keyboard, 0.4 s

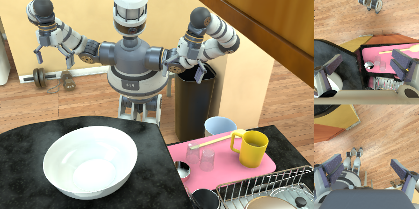R -404 563 1064, 0 100 0, -98 0 22, 120. L 88 558 951, -24 97 -6, 96 25 15, 120. Camera 830, 0 58 81, 100 0 0

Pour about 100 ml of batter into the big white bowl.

L> d56 f13 s31 i2 q20 j15
